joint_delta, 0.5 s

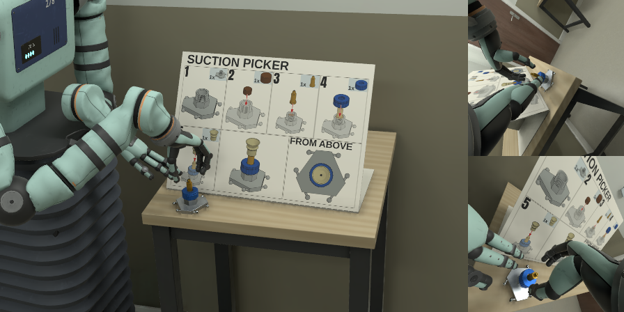R joints 30 17 -34 113 63 -97 26, 409 -6 78, 0 0 -100, 53 85 0, 45, tips 13 11 104, 20 68 105, 6 69 105. L joints 8 1 -60 120 12 -138 94, 283 16 41, 0 25 -97, -100 -2 0, 25, tips 47 -87 63, 23 -120 82, 4 -129 86. Torso joints 247. Base. Camera 1040 -1273 827, -34 82 -45, 93 36 -5

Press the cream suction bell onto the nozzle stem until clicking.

R499500499502499498502501t500500500i500500500m500500500 L501500499497499502501511t517530519i498514513m500512510 B500500500
